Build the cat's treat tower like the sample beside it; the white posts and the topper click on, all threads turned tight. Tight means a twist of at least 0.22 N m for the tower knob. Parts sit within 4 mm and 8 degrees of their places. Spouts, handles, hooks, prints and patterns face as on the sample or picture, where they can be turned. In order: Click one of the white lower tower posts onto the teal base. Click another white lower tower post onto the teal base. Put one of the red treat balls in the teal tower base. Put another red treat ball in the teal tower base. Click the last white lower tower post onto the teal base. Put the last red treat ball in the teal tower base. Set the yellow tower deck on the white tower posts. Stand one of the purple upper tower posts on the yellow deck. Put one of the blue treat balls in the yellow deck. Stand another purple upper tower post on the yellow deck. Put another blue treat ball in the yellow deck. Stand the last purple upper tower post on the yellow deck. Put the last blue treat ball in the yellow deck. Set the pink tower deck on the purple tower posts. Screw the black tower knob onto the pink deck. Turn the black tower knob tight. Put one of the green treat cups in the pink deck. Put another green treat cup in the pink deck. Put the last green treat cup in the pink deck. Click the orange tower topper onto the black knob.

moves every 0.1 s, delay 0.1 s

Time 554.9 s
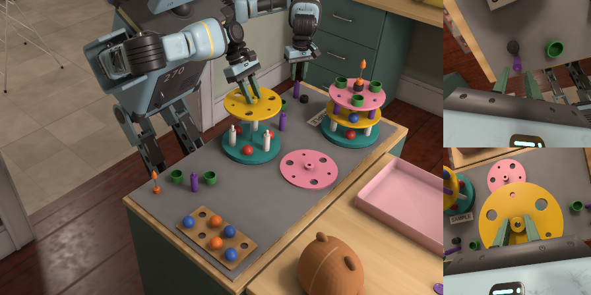C541 R525712546536586465431500427029e451650512 L571735621500600500404500472032e578686697

R500527500e508510499
R500527501e508510499
R500526501e508511499
R499520500
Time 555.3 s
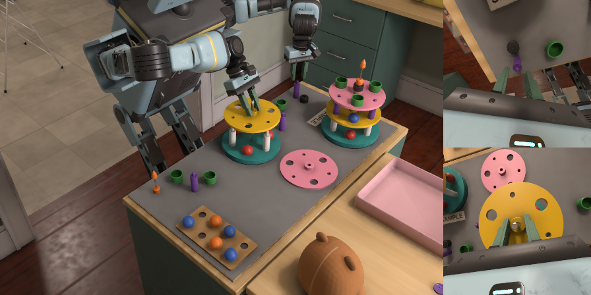C541 R525724546536586465431500427029e454655511 L571735621500600500404500472032e578686697

R500512499
R500509500
R500508501
R500508500
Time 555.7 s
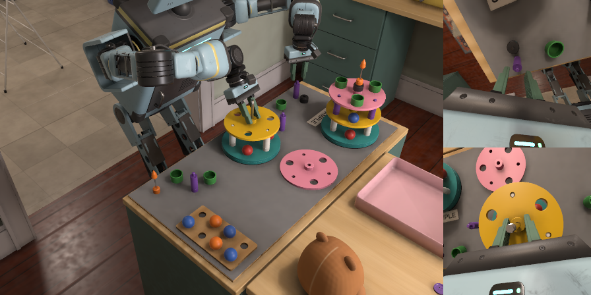C541 R525731546536586465431500427029e456659511 L571736621500600500404500472032e578686697

R500508500
hold
hold
hold
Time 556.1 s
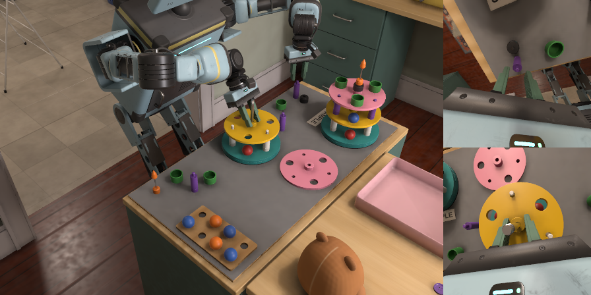C541 R525733547536586465431500427029e457660511 L571736621500600500404500472032e578686697

R500501500500500500521
hold
hold
hold
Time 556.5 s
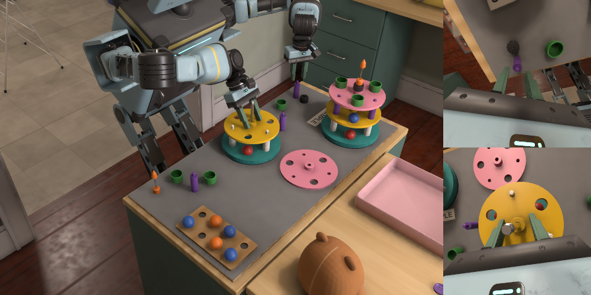C541 R525734547536586465431500427050e457660511 L571736621500600500404500472032e578686697

R497493503
R492481508 L500499500
R486468511500500500495e489477505
R481459511
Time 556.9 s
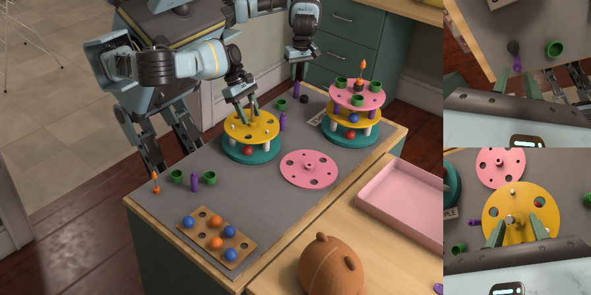C541 R522726549537586465431500427050e455655512 L571735621500600500404500472032e578686697

R478455506 L499500499
R476455497
R476461483
R477471469 L500500500
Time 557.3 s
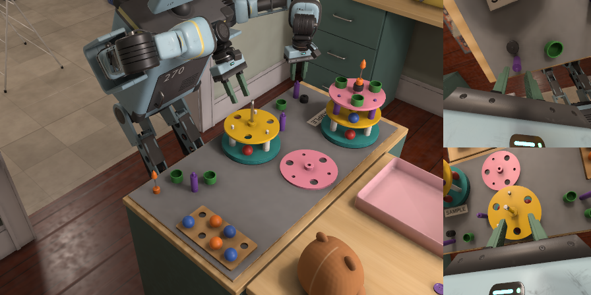C541 R513709549537586465432500427045e446648511 L571735621500600500404500472032e578686697

R479482459e457514477
R483492452499500500500e459523476
R487501449e461524480
R490506449e463522485
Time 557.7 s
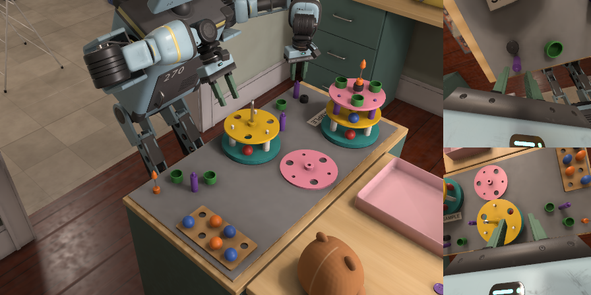C541 R505703531537586465432500427045e427652502 L571735621500600500404500472032e578686697

R492510449e466521488
R493512449
R494514450
R495516450
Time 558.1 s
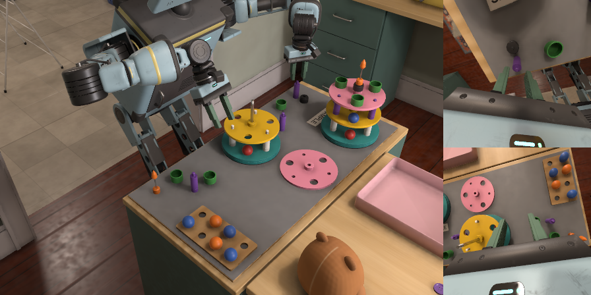C541 R502707509537586465432500427045e413662497 L571735621500600500404500472032e578685697

R497517451499501499500
R497519451
R497520452e487514498
R498520452e491510499
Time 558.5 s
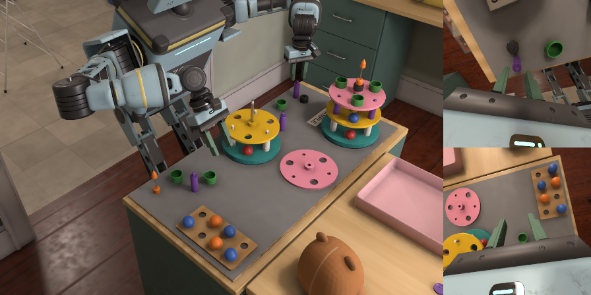C541 R500715488537586465431500427045e404671494 L571735621500600500404500472032e578686697

R499520452
R500522453
R500523454
R500524454
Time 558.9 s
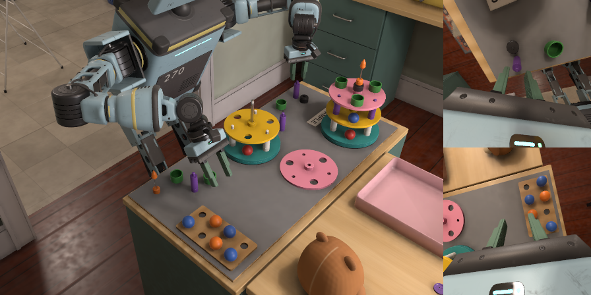C541 R500724468537586465431500427045e402676494 L571735621500600500404500472032e578686697

R501524454
R502525455
R503526457499500499500
R504528458e519511498
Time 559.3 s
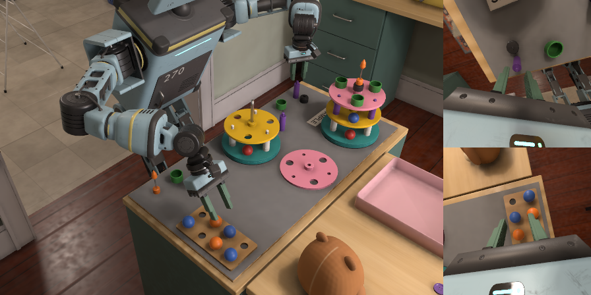C541 R500735448537586465431500427045e406681492 L571735621500600500404500472032e578686697

R505526465
R506521474
R505515485
R503506494
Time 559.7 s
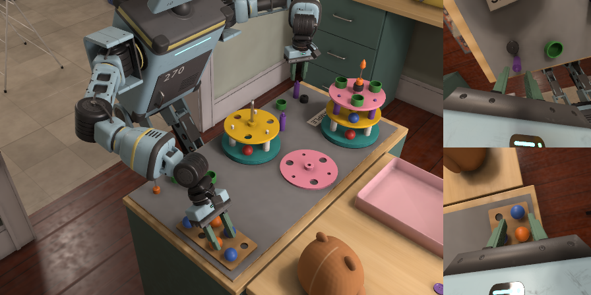C541 R502746434538585464431500427045e414686492 L571735621500600500404500472032e578686697

hold
hold
hold
L500504500
L500509500
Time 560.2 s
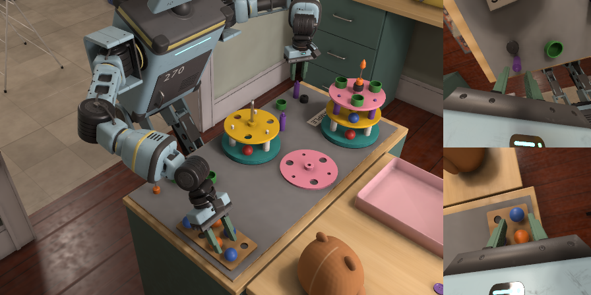C541 R503746433538585464431500427045e416687492 L571735621500600500404500472032e578686697

L500511501
L501510500
L500508500
L500506500
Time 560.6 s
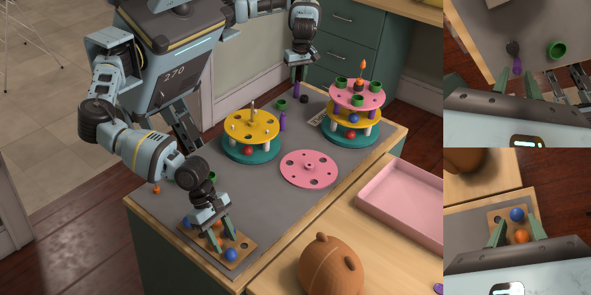C541 R503746433538585464431500427045e416687492 L571739621500600500404500471032e578687697

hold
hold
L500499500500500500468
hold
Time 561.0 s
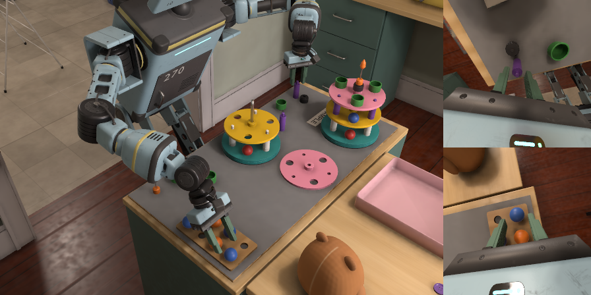C541 R503746433538585464431500427045e416687492 L571741621500600500404500472032e578687697

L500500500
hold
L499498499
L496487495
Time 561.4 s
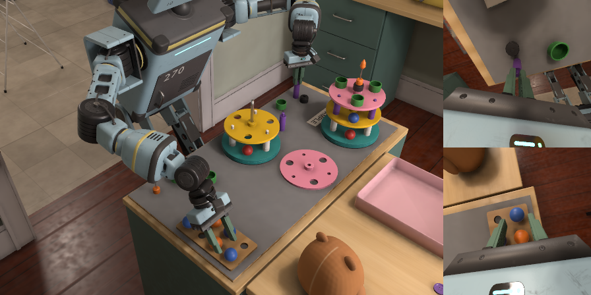C541 R503746433538585464431500427045e416687492 L571741621500600500404500472008e578687697

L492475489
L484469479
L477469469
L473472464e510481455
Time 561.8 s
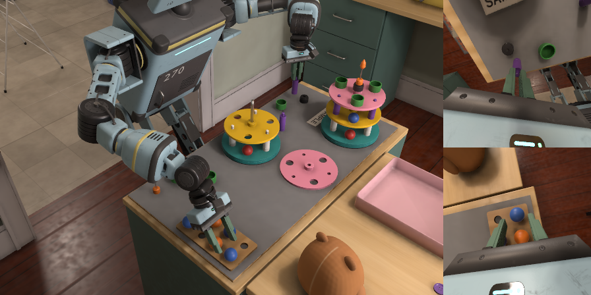C541 R503746433538585464431500427045e416687492 L568732616500600500404500472009e580684691

L471475462e506481452
L471477461e503482451
L470479461e499482450
L470481460e496483451
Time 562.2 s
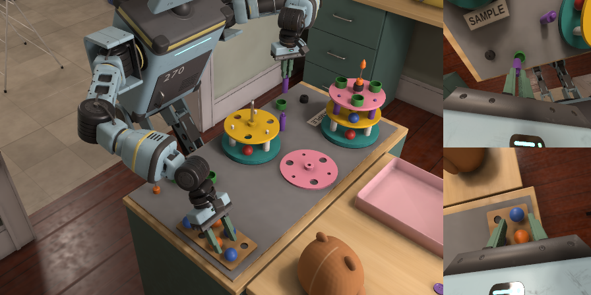C541 R503746433538585464431500427045e416687492 L556721600500600501404500472008e583676671

L470483460e492485450
L469484459e488483451
L469487459
L469490459
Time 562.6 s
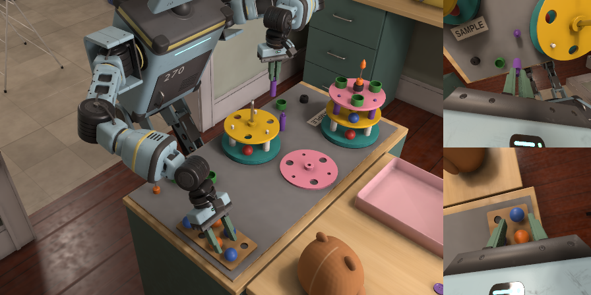C541 R503746433538585464431500427045e416687492 L543713583500600501404500472008e579669649

L470495461
L477503470
L485510481
L493509491
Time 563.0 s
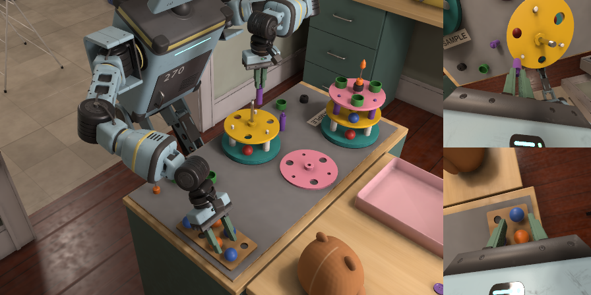C541 R503746433538585464431500427045e416687492 L530711566500600501404501472008e571666630

hold
hold
hold
L500503500
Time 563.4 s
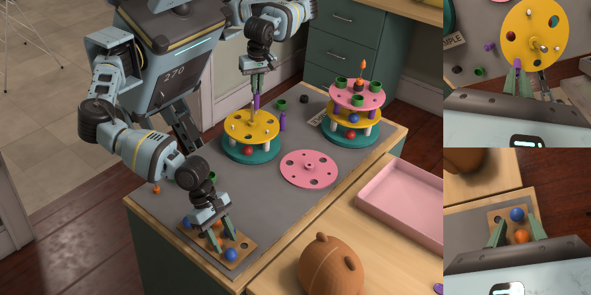C541 R503746433538585464431500427045e416687492 L529713564500600500404500472008e570667627

L500506500
L500508501
L500509501
L500510500
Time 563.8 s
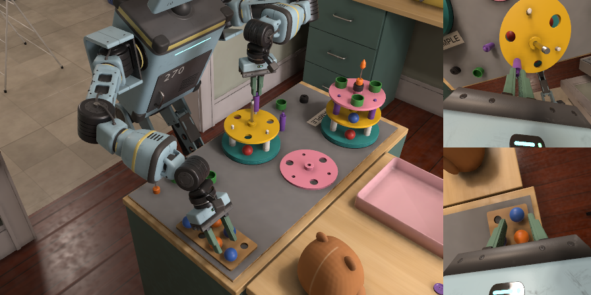C541 R503746433538585464431500427045e416687492 L529715564500600500404500472008e571668627

L500511500e501501501
L500512500500500500500e501502501
L500512500
L500510500
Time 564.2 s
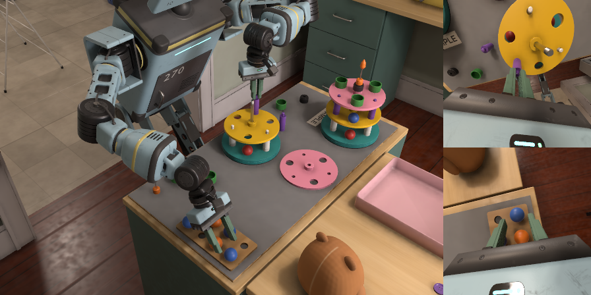C541 R503747434538585464431500427045e416687492 L528718564500600500404500471008e571669628

hold
hold
hold
R503506497
R506511495
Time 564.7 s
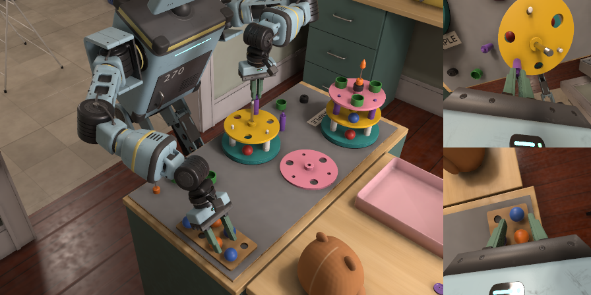C541 R503746434538585464431500427045e416688492 L528718564500600499404500471008e571669628

R507513494
R507513494
R505510495 L500505500
R504506497 L500500500
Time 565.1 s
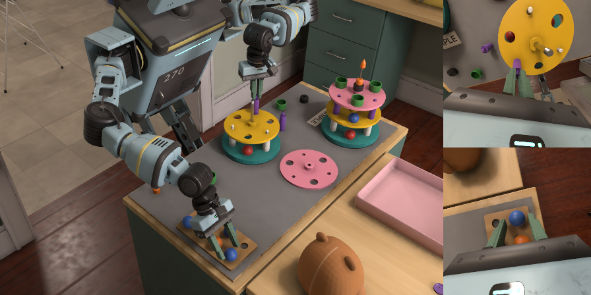C541 R505751431538585464431500427045e420691492 L528718564500600499404500471008e571669628

R502503498
L500499500
hold
R500500501500500500487 L500499500500500500524
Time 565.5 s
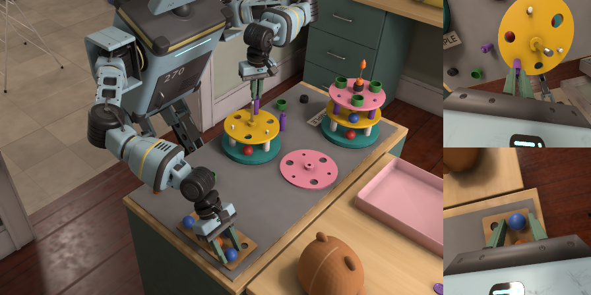C541 R506753430538585464431500427045e422692492 L528718564500600500404500471008e571669627

hold
hold
hold
R500498500 L501499500
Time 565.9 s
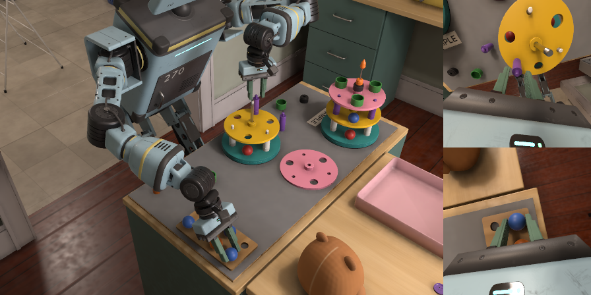C541 R506753431538585464431500427035e421692492 L528718564500600500404500471032e571669627

R500486503501502501500 L503491497
R500473508502504502500e499481501 L508484494
R503467522504507503500 L521491486
R505469537505510505500 L534506481
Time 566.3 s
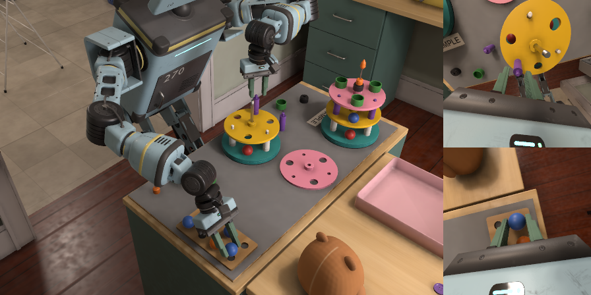C541 R506747432536586464429500429035e421688492 L530714563500600500404500471032e571668627

R506475546506511506500 L540523491
R507478549506511505500 L539531505
R507482552507511505500 L531534520
R507484553507511505500 L523533527e516516530
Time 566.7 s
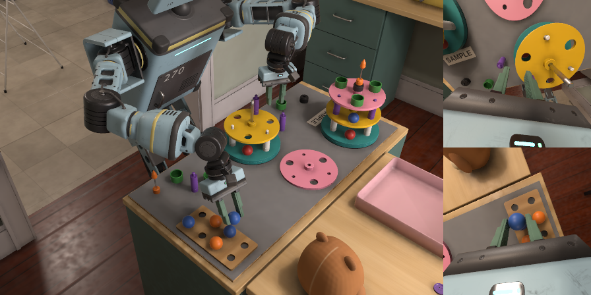C541 R508735450524591466419500441035e422679493 L546722559500600500404500471032e574674630

R508487554508511504500 L515529525e512512526
R508489554508511504500 L508523517
R508490554508511504500 L503513509
R508492555508511504500e519487507 L501504503501500500500
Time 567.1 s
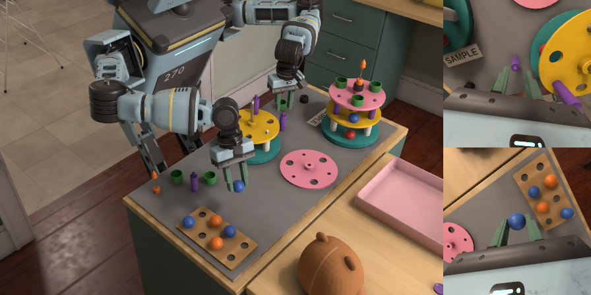C541 R511729473513595473411500455035e427673495 L553734569500600500404500471032e579680641

R508492555508511503500
R508493555508511503500
R508495555508511502500
R508496555508511502500
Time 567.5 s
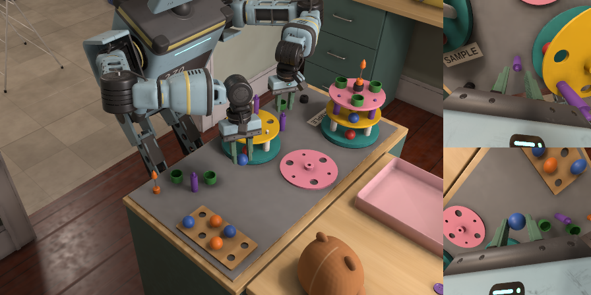C541 R514726496505598482404499471035e435668498 L553735570500600501404500471032e579680642

R508498555508511502500
R509501555508511501500
R509507552508511501500e520498509
R507513545507509501500
